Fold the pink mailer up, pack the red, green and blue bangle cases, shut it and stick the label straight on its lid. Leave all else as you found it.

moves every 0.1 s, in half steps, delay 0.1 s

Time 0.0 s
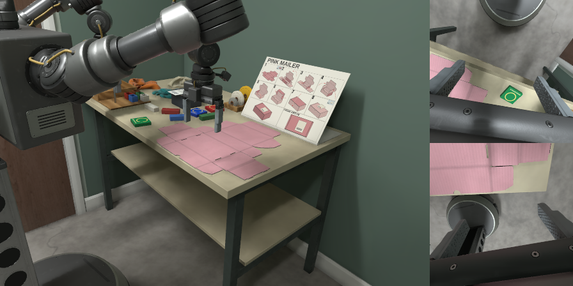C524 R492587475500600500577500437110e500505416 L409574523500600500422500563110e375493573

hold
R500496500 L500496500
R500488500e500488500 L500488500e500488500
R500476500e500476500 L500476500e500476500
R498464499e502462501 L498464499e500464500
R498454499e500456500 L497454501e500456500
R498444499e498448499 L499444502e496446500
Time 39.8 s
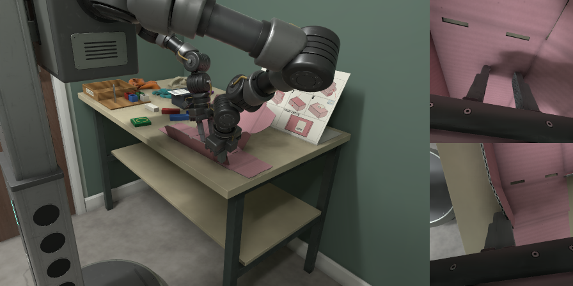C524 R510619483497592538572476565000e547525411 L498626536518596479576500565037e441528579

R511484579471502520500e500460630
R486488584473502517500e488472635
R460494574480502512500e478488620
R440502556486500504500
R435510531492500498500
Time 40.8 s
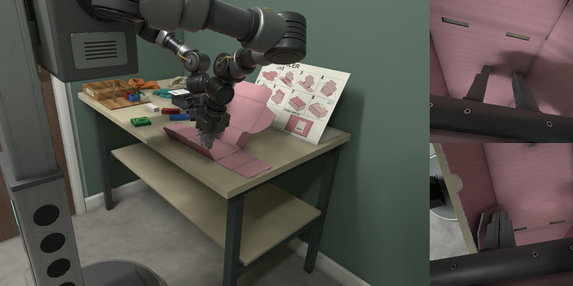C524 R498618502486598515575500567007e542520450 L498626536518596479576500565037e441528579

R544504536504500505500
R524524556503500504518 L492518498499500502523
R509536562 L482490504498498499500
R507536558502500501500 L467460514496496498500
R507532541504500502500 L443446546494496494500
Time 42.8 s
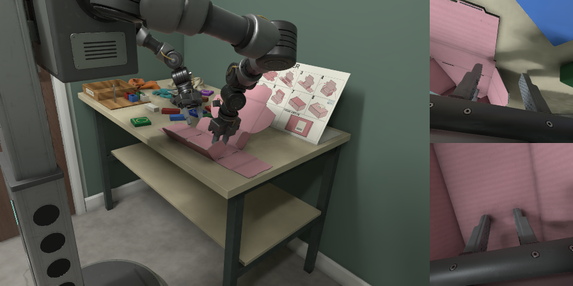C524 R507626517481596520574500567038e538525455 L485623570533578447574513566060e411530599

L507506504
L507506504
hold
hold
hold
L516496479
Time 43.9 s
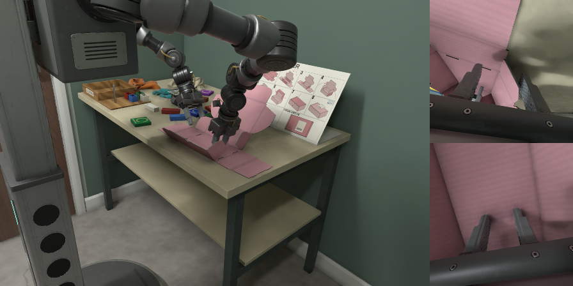C524 R507626517481596521574500567038e538525455 L485620563533578447574513566060e410529600

L488480434527502508500
L508484431534502509500
L529488434536504513500
L545496443534504517500
L561508456530502521500
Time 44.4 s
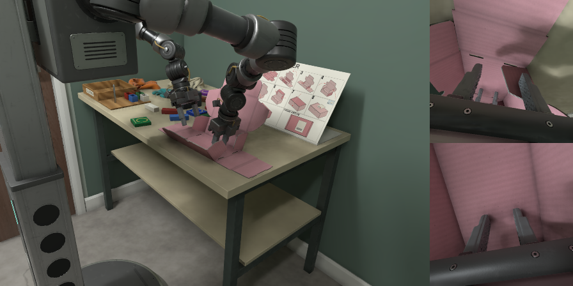C524 R507626517481596520574500567038e538525455 L481615549527590466574503567060e415524599

L567520469525500521500
L565526485518500517500
L553526499510500510500
L531520506504500505500
L510508503500500500460
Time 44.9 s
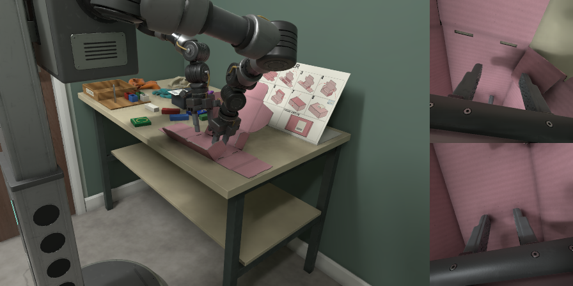C524 R507626517481596521574500567038e538525455 L495618542514598484574500567060e439522583

L475490500496500495460e476490528
L441480495491500491460
L411496499493500487460
L395518509497500485462
L383522534504502484500
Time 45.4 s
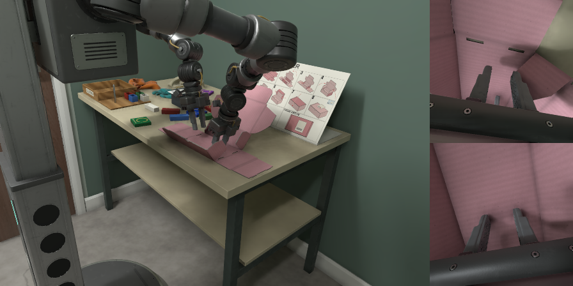C524 R507626517481596521574500567038e538525455 L487617541519596481574498567024e432522590

L382510554508502482500e364508569
L379502541514500478500e362510557
L383504506518500476500e373528535
L408510456520500477500e418558503
L443514425520500479500e466580475
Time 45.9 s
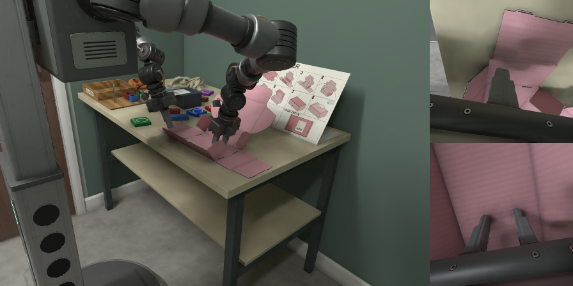C524 R507626517481596520574500567038e538525455 L457619548536593489573479565000e401527604

L491516424e525566463
L529512452503500499500
L547498501492500510500
L547484535486500517500
L556476544484498525500
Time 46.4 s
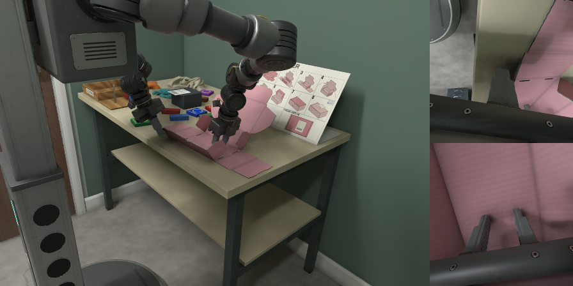C524 R507626517481596521574500567038e538525455 L454621535542591496571470563000e405536598

L570476530482498529500
L583480502483498532500
L586486476485500528500e600462459
L572494448490500522500
L553504433498500512500
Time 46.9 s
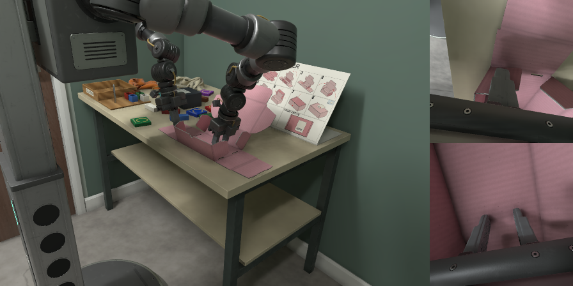C524 R507626517481596520574500567038e538525455 L470616538521596483574495567000e422523596

L528516429502500508500
L509522441504500505500
L500518466
L502506492
L510484528498500499500
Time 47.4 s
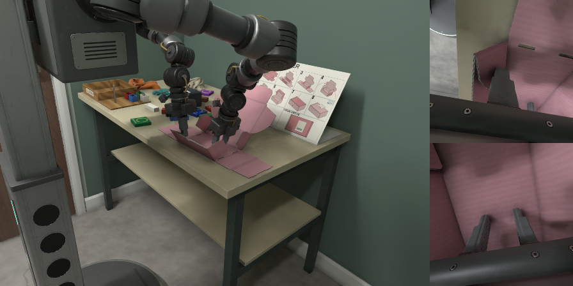C524 R507626517481596521574500567038e538525455 L476618524514598484575500567000e437526583

L519460554495500497500
L529430559496504498500e481438540
L530416553501512498500e497422526
L504436559514540503500e508420514
L470474572524570506500
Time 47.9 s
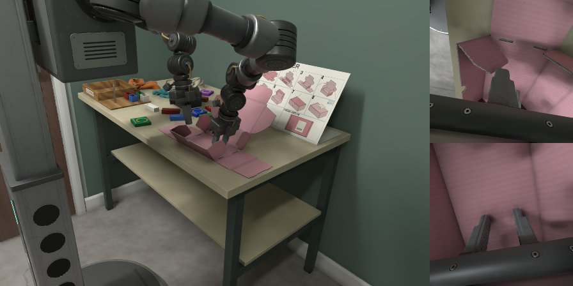C524 R507626517481596520574500567038e538525455 L480606533516597483577499564000e434515590

L448500583532588508500
L445506588532592508500
L445508588533592507500
L446506589533592507500e489462512
L447506588535592508500
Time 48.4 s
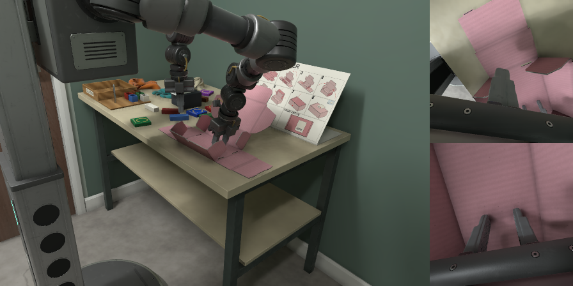C524 R507626517481596520574500567038e538525455 L469603552504600501600496500000e433503593

L449508588534590509500
L452522583532586508500e467512523
L457542574528578506500e454546525
L473572549519554503500e453582520
L489588524510526503500e470590504
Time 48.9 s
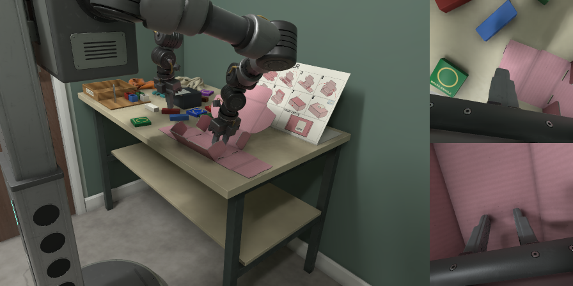C524 R507626517481596521574500567038e538525455 L456607572508597524574510434000e427503597

L500566509
L504530502
hold
hold
hold
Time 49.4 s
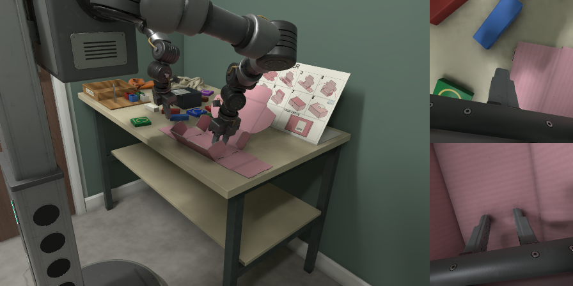C524 R507626517481596521574500567038e538525455 L454619575510596527566514426000e423515598

L503504504
L504506505
L507522508
L510538510
L509542512
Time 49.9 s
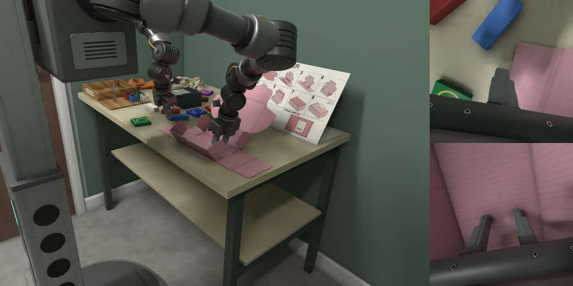C524 R507626517481596521574500567038e538525455 L455621575510596527566514426000e422516598

L510534508
L513520498
L518506485
L520484484506500506500
L516466491515500515500
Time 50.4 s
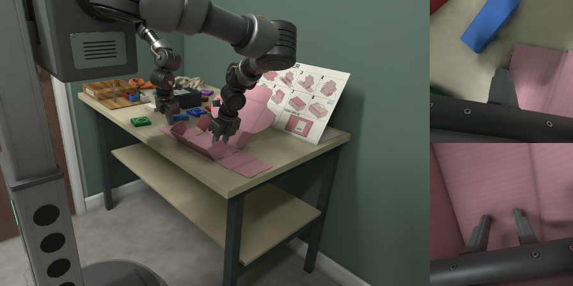C524 R507626517482596520574500567038e538525455 L457626575510596528566515426000e423520596

L519450486524500522500e601468432
L526444478532502529500e629458398
L533446468536502534500e640458365
L535454469534500530500e617466366
L516476493502500501500
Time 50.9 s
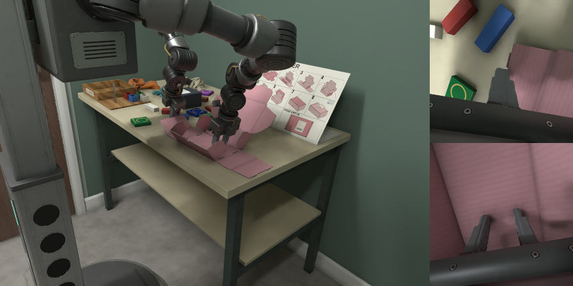C524 R507626517482596520574500567038e538525455 L460614571488585551558547434000e447513577

L489502524465500467500
L471528545440500447500
R499524502 L471546545435498444500
L481562531433498443500
L495568518434498441500e236580595
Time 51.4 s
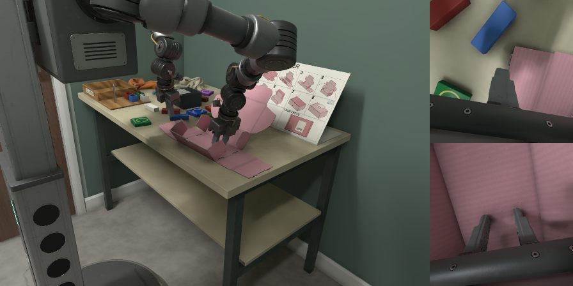C524 R507626517482596520574500567038e539525455 L457618576514597521567507426000e428508596

L500552516452500451500
L499528518475500470500
hold
L505504503
hold
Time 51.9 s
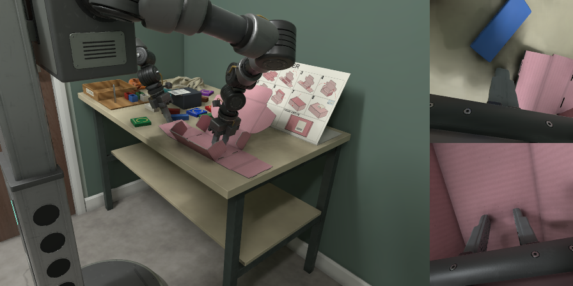C524 R507626517482596520574500567038e538525455 L456626578539592495564469429000e390520608

hold
hold
L500504504
hold
L498504504
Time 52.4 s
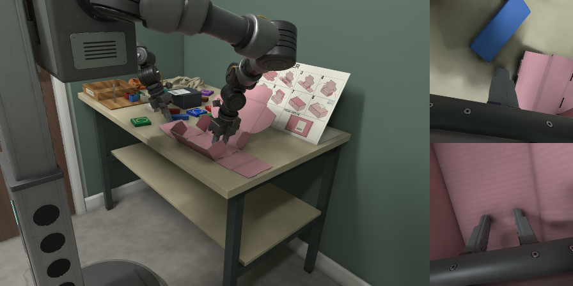C524 R507626517481596520574500567038e538525455 L456626578539592495564469429000e390520608

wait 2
L503504504
L504504502
L508504498
L516504493498500499500
L523504487
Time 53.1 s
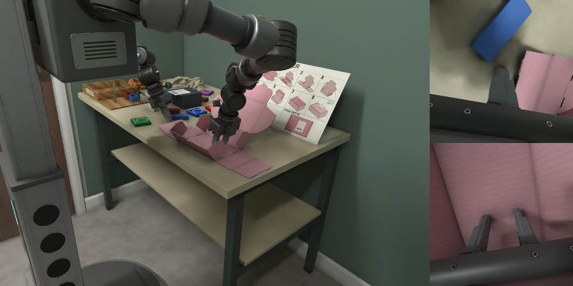C524 R507626517481596520574500567038e538525455 L456626578539592495564469429000e390520608

L526500487496500495500
L528484486494500490500
L532464488491498484530
L538440489493496480500
L542434494499494481540
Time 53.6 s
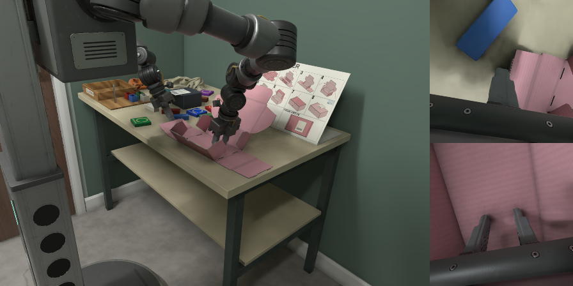C524 R507626517482596520575500567038e538525455 L460623576544589492562463431000e389520608

L546434491507492483540
L547438485510492482538e512482502
L544450465511492483500
L542466452509492484500
L548478442508492486500
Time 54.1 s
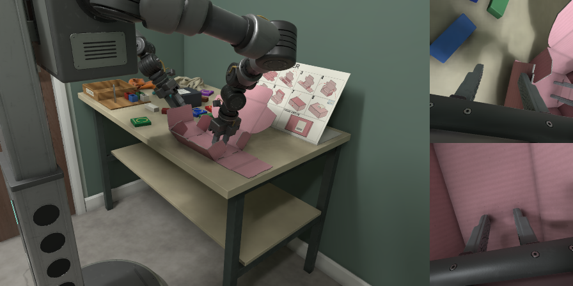C524 R507626517482596520575500566038e538525455 L469607571557582499560457433058e389516609

L551488441506492485500
L555496441506492485500
L556506444505494487500e558546470
L558514445503496490500e563540468
L547518455498498495500
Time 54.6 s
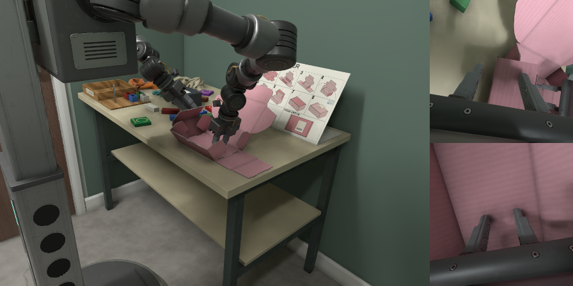C524 R507626517482596520575500566038e538525455 L481604557567574508559453434058e401525604

L505508498497502501500
L459498550498504508500
L424500584496508516500
R497518501498500499506 L415512593493510521500e413442539
R497490501 L421536586490512522500e421456527
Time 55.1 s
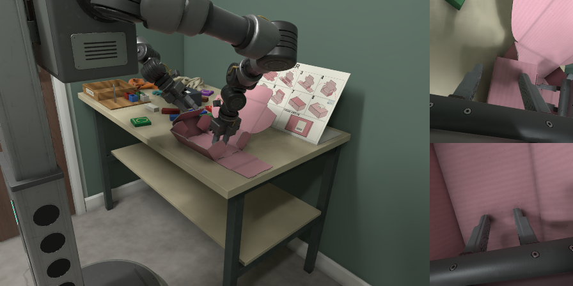C524 R507626517482596521575500566038e538525455 L479604559566575506559454434058e398524606

R497454501498500499500 L433552577492510518500e434478516
R502414496492500493500e513430514 L455542548495506513500
R505394487485500485540e507406533 L479516518
R518398471479498480540e502406533 L495500502
R533422457478498479540e501426519
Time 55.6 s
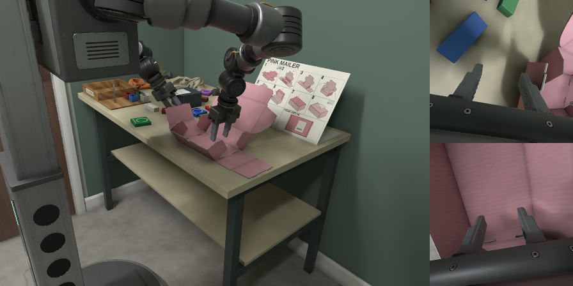C524 R507616517485597517575500566050e540514458 L465612574556583498560457433058e385518609

R554458443478500481537e506448501
R562492436484500484500
R548508451490500490500
R522500480
hold
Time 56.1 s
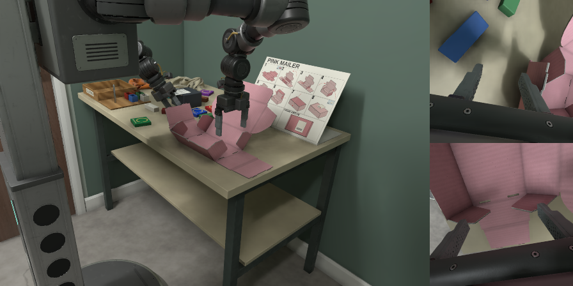C524 R518603505500600501574499567109e542503457 L465612574556583498561458432058e385518610

hold
hold
hold
R501502498
R500500496 L500498496
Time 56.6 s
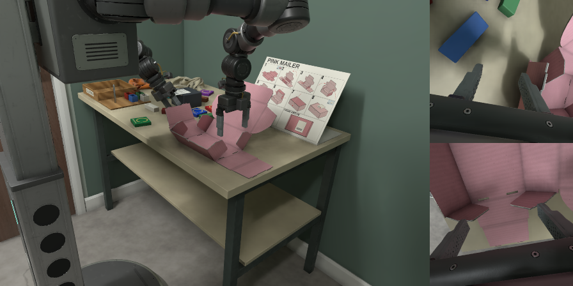C524 R518603504501600501574499567109e542503457 L465612574556583498561458432058e385518610

hold
L499498497
hold
R501500498
hold
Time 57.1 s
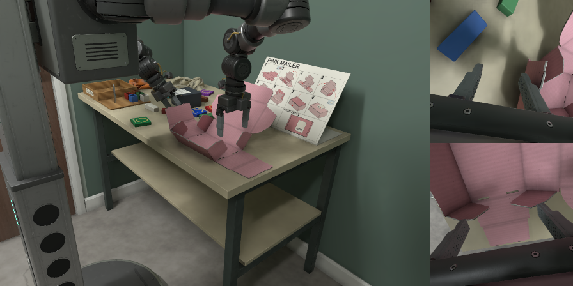C524 R518603504501600501574499567109e542503457 L465612574556583498561458432058e385518610

R501504498
R499516497500502500500
R499528497
R501530498
R499524502501500498500
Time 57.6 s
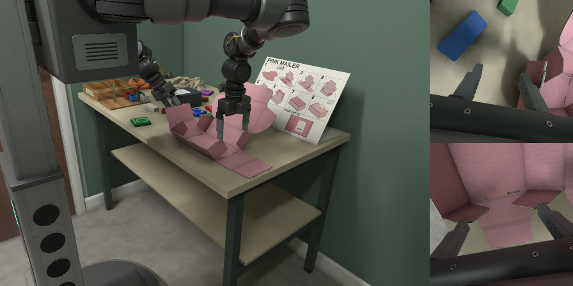C524 R519606503501600501575499566109e542505457 L465612574556583498561458432058e385518610

R495514504
R489514508500500500500
R487514511
R487514511
hold
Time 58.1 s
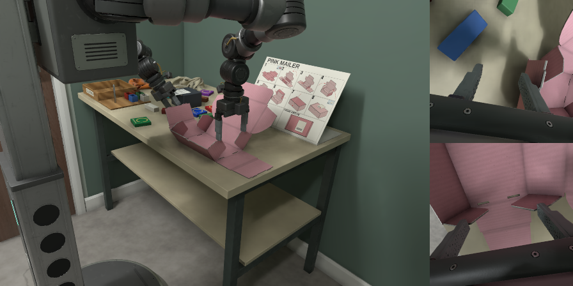C524 R517607505501600501575499566108e541506459 L465612574556583498561458432058e385518610

R497514501
hold
hold
L519484486502498496500
L536470467502496492500
L547460455504496489500
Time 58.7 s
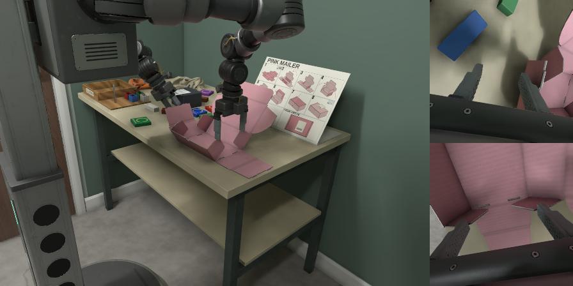C524 R516607506501600501575499566109e541506460 L465611573556583499561458433058e386518609

L548464454506496489500
L551474453507494488500
L553484449507492488500e559522480
L553496449505492487500e559530475
L554504447504494489500
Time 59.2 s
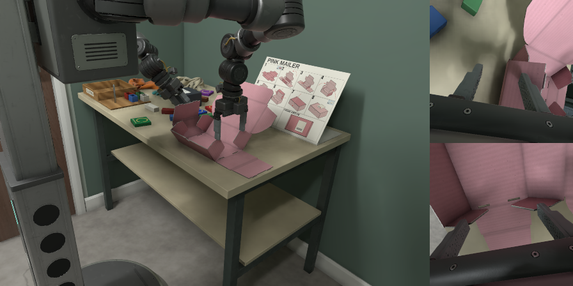C524 R516607506501600501575498566108e540506460 L477604562564577505559455434058e397521607

L552514446502496492500
R500516496501500498488 L548516449499498493500
L532512467
R500518496501500498475 L512506486
R500518496
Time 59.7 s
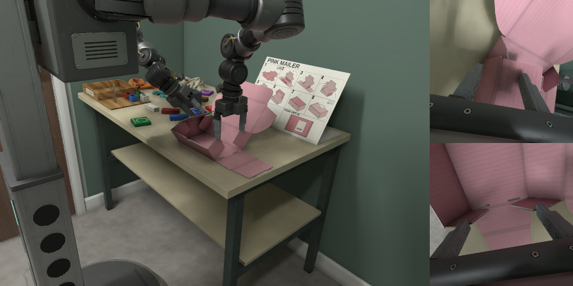C524 R516607506501600501575498566106e540506460 L488605550569572509558451435058e409530600

R500516496499500502487 L500502500
R498518495
R500516496500500500488
R500520496
R499518497498500499489
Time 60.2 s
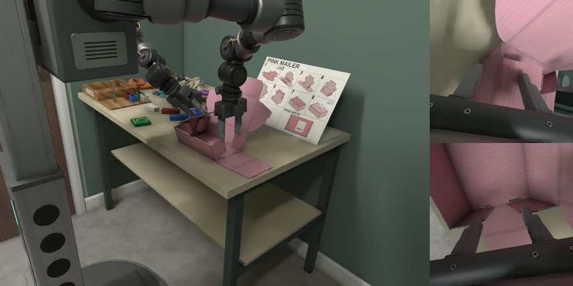C524 R516609506502600502575498566058e541508459 L488606550570571508558451435058e409530600

R499520497
R499518497499500502489
R500520496
R500518496499500502490
R500520496
